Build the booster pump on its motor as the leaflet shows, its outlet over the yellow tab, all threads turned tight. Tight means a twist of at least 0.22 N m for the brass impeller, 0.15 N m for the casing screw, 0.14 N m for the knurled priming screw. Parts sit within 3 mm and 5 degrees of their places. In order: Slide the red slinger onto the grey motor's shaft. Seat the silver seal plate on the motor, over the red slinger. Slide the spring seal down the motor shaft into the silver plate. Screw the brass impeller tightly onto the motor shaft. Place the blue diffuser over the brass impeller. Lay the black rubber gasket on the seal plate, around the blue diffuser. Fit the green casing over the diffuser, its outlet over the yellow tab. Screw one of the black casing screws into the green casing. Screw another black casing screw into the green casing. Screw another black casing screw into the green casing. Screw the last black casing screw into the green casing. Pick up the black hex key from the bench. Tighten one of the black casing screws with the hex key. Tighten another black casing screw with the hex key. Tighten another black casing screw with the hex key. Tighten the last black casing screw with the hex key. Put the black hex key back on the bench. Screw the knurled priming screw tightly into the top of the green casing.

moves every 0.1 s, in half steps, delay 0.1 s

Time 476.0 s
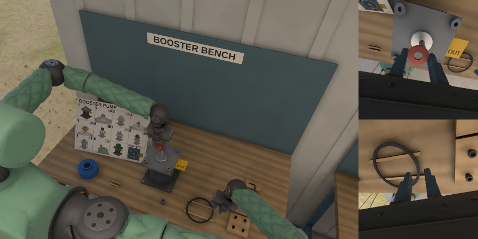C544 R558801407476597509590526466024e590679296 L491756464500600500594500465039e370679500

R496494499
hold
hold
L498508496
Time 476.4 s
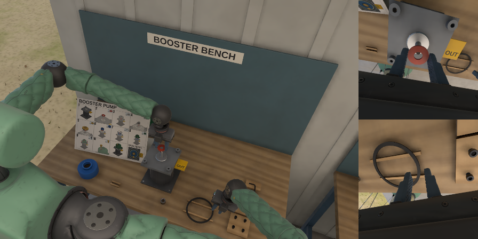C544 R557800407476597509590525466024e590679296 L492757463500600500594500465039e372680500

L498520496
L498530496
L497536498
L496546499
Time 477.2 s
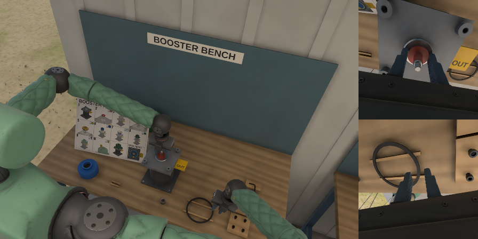C544 R557800407476597509590526466024e590680296 L492771463500600500594500465039e374687499

hold
L497498498
hold
hold
hold
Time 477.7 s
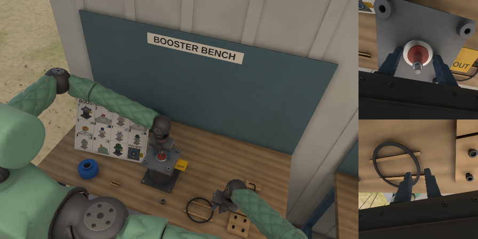C544 R557800407476597509590526466024e590680296 L492772463500600500594500465062e374688499

hold
hold
L497496501
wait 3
Le514490497
Le524462497
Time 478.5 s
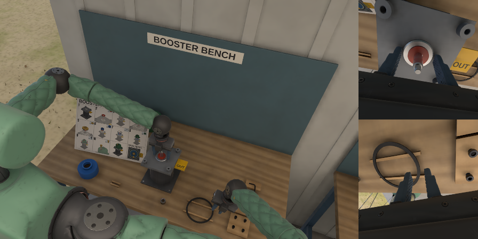C544 R557800407476597509590526466024e590680296 L492772463500600500594500465062e374688499

Le528440498
Le535432495
Re501510513 Le535434492
Le537434489
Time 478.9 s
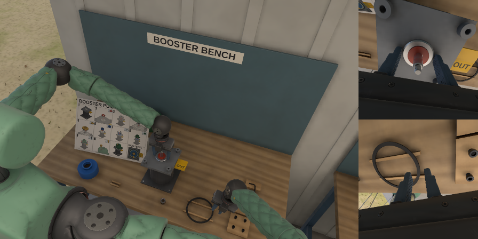C544 R557801407476597509590526466024e590680296 L492773463500600500594500465062e377676499

Re505496518 Le535436488
Le537438484
Le539444483
L497498498
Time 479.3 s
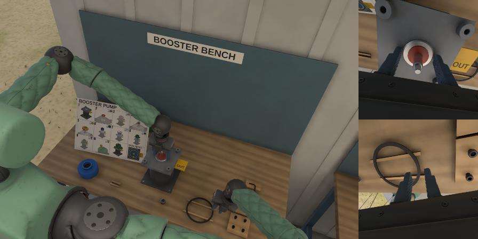C544 R557800407476597509590526466024e590679296 L492772463500600500594500465062e383660497

hold
hold
hold
L497482498
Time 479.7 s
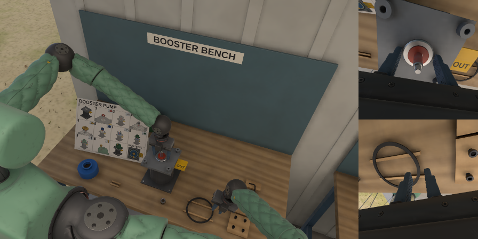C544 R557800407476597509590526466024e590679296 L492772463500600500594500465062e385656495

L496462499500500500504e505486496
L493436507e491470499
L486418520e474462502
L472416544e457466507
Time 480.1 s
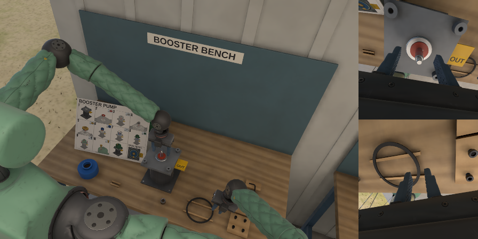C544 R558800407476597509590526466024e590679296 L491763464500600500593500465066e383651495

L460432565e446474509
L453446579
L449458589
L448466590
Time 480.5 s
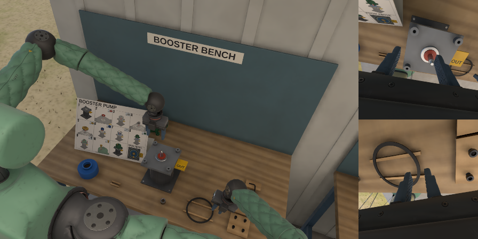C544 R557800407476597509590526466024e590680296 L483750478500600500594500465066e370643497

L445468594e443500509
L447472592e449500507
L447476592e452506506
L445482591e455512505
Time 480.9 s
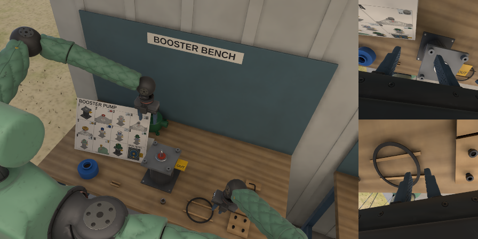C544 R557800407476597509590526466024e590679296 L472744498500600500593500464066e355642499

L443484597e458514505
L444492595e465518505
L444496595e469524506
L444500595e472526505
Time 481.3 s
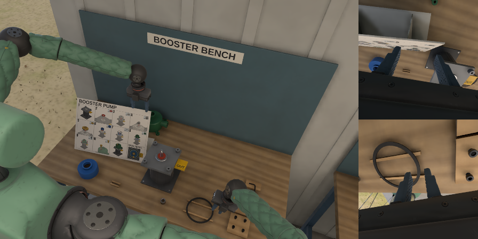C544 R557800407476597509590526466024e590679296 L461742518500600500593500464066e344643499

L445504594e479528505
L448516590e487532505
L449532589e493542507
L454554578e502550508
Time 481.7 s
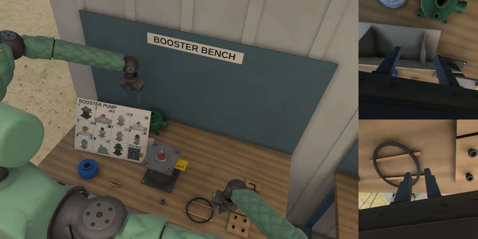C544 R557800407476597509590526466024e590679296 L450745538500600499594500465066e336647500

L457568570e509554508
L461580563e518564510
L465586558e519568508
L468586553e520570506
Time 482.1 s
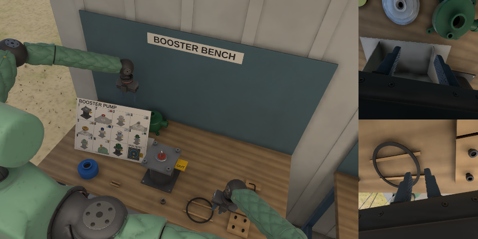C544 R557800407476597509590526466024e590679296 L442760553500600499594500465066e334657502

L467586552e525568505
L468588551e531570504
L470586550e535572502
L470586550e536578500
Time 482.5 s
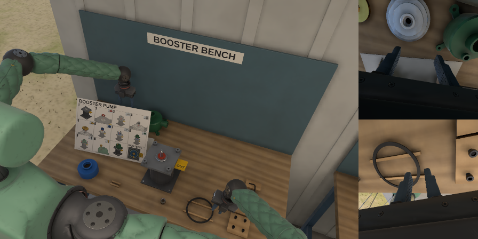C544 R557800407476597509590526466024e590679296 L435779564500600499594500465066e336669503

L472582548e536578498
L474564538e534562497
L483544525e529550496
L492516512e528528498
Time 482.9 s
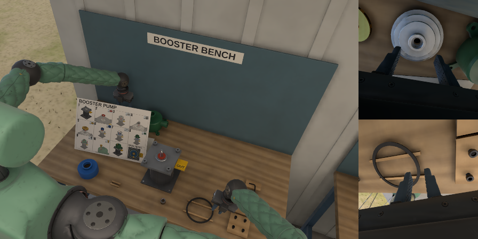C544 R557800407476597509590526466024e590680295 L430795573500600499594500465066e340682503

hold
hold
hold
hold
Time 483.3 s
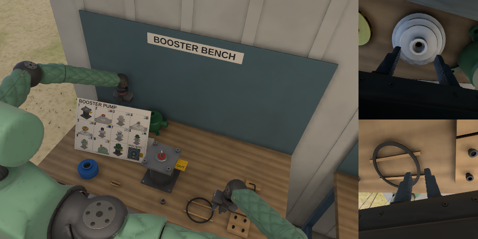C544 R557800407476597509590526466024e590679296 L430797574500600500593500465066e341683502

hold
L498512499
L498526499501500498500
L498540499
L499542502
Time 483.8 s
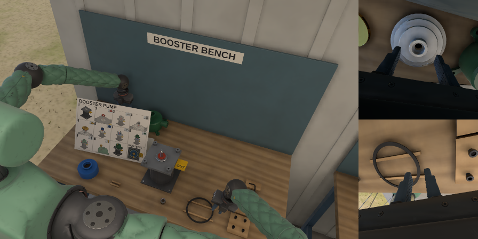C544 R557800407476597509590526466024e590679296 L430800574500600500593500465066e342686502

L498536499
L497522498
L498508499
hold
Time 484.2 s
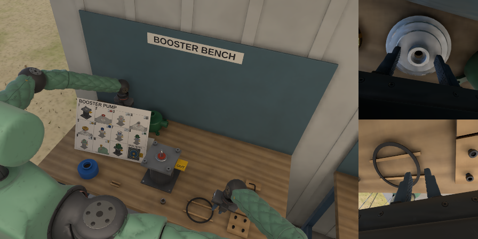C544 R557800407476597509590526466024e590679296 L430808574500600500593500465066e344691502

hold
L497496498500500500460
L497496498500500500460
L498496499500500500460
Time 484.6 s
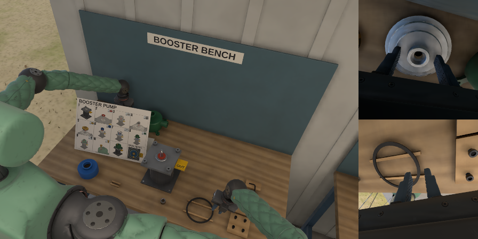C544 R557800407476597509590526466024e590679296 L430808574500600500593500464066e344692502

L498496499500500500460
L498498499500500500460
L498498499500500500490
L498498499500500500490
L498498499500500500490
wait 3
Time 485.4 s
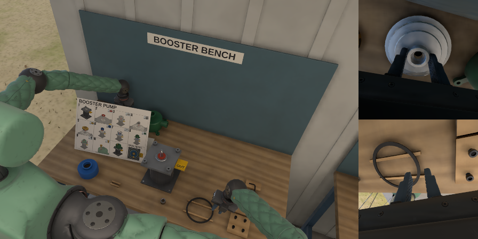C544 R557800407476597509590526466024e590679296 L430808574500600500593500464042e344692502

hold
L497480498e514500500
L498458496e506484502
L501422496e499462504
Re505502518 L502390489e492446504
Re505502518 L506380480e491440503
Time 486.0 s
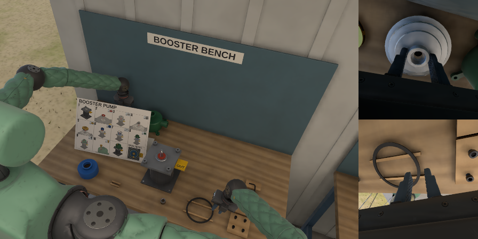C544 R557801407476597509590526466024e590680295 L430801574500600500593500464042e342686502

L513382470e492442502
Re505500521 L520388460e496446499
L524390454e498444499
L526394448e501448498
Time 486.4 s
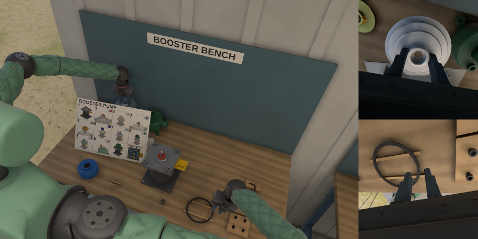C544 R557800406476597509590526466024e590679295 L433778568500600500594500465042e336671503

L526392448e502448497
L526394448e503450495
L527394446e509446494
L529398440e513450495
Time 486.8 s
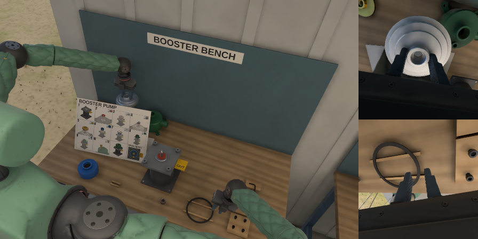C544 R557800407476597509590526466024e590679295 L439758558500600500593500464042e333658502

L534406433e516456494
L540426421e525464495
L546444412e529472496
L551464404e540480498
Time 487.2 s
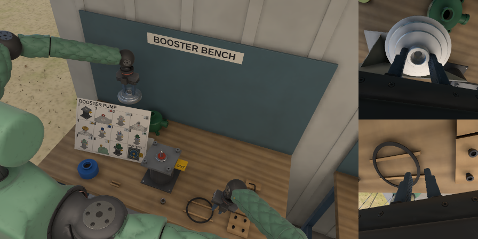C544 R557800407476597509590526466024e590679296 L446740544500600500594500465042e333646500

L551482401e546490500
L554492396e553492500
L554492396e559492499
L552492400e559494499
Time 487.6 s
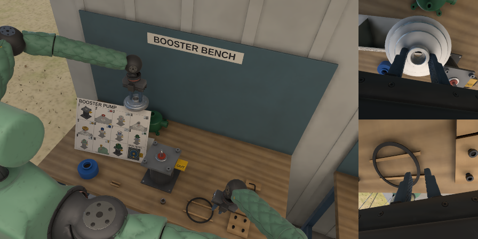C544 R557800407476597509590526466024e590679296 L458737524500600500593500465042e339641499

L553496398e564496498
L552500400e567500498
L549504400e570506497
L550512399e575508496
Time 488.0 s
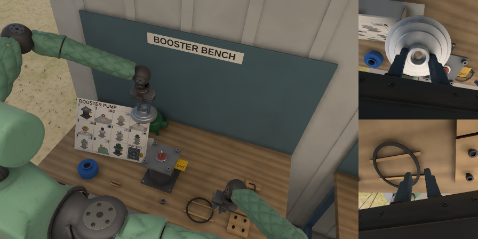C544 R557800407476597509590526466024e590679296 L470737503500600500594500465042e350638498

L550518403e579510494
L550524403e583514492
L548528405e584520490
L548532405e586522488
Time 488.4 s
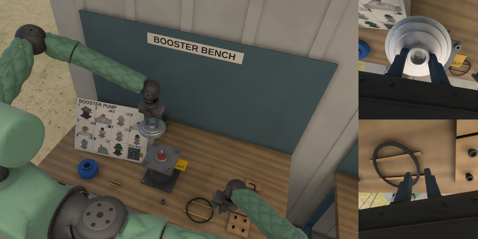C544 R557800407476597509590526466024e590679296 L481742483500600500594500465042e364638497

L544532411e584526487
L534528433e568524489
L518520459
L506508480
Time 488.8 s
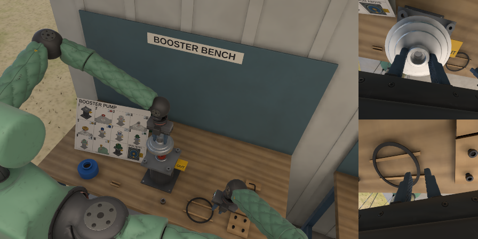C544 R558800407476597509590526466024e590679296 L491750465500600500593500464042e379641495

hold
hold
hold
L498502499
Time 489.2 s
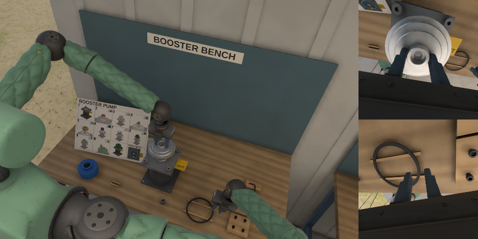C544 R557800407476597509590526466024e590679296 L492751463500600500593500464042e381642494

L497512498
L496520499
L496522499
L497530501
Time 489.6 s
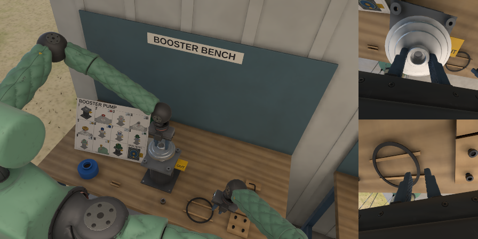C544 R558800407476597509590526466024e590679296 L492755463500600500593500464042e381644495

L498538499e522534500
L498542496e526534498
L497538498
L496526499
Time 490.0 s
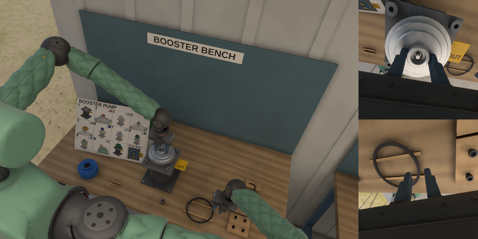C544 R557800407476597509590526466024e590679296 L492763463500600500593500464042e384649495

L498516499500500500524
hold
L497498498
hold
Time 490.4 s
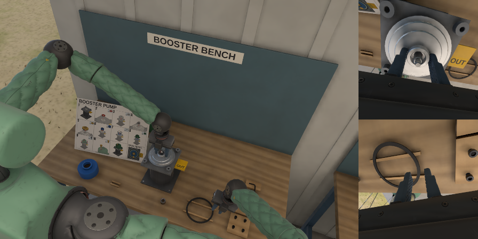C544 R557800407476597509590526466024e590679296 L492768463500600500593500464042e385652495

hold
hold
hold
hold
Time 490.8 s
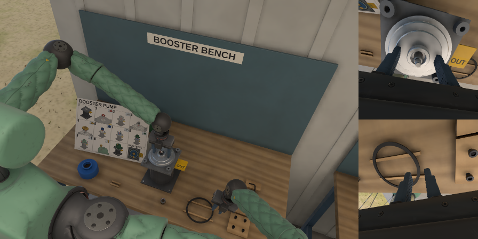C544 R557800407476597509590526466024e590679296 L492768463500600500593500464066e385653495

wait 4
L498482499
L498464496501500498482
L498442482e505472493
L499434463e512462489
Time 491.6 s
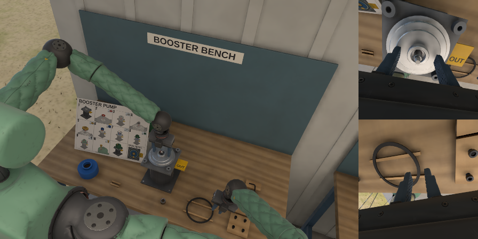C544 R557800407476597509590526466024e590679296 L492765463500600500593500464066e384651495

L502450433503500499500
L503478407506500499500
L505502394507500497500
L506516395507500497500e570504473
